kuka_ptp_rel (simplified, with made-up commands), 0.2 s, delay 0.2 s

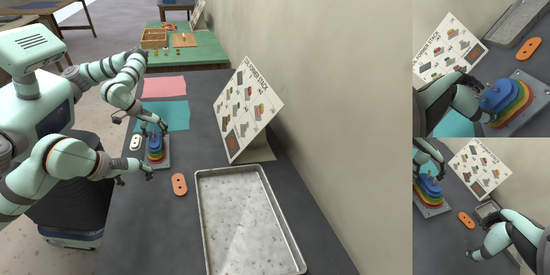R joints 85 82 -33 102 122 -89 43, 593 -251 947, -4 12 -99, 88 48 2, 54, tips 13 7 104, 18 74 105, 3 73 105. L joints 125 41 -79 103 110 -117 142, 566 -3 891, 0 -1 -100, -97 -25 0, 52, tips 12 -7 104, 18 -71 106, 3 -72 105. Torso joints 78. Base. Camera 824 -557 1403, -8 74 -67, 99 11 0

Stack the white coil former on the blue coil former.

R: PTP_REL {A1 3.83, A2 -3.17, A3 -4.38, A4 7.52, A5 -5.64, A6 -2.04, A7 13.63}
R: GRIP(48.0)
R: SET_thumb({thumb_x 0.0, thumb_y -1.2, thumb_z 0.0})
R: SET_index({index_x 0.0, index_y 1.6, index_z 0.2})
L: PTP_REL {A1 -2.05, A2 8.41, A3 2.96, A4 5.77, A5 -0.35, A6 1.49, A7 -6.81}
L: GRIP(51.9)
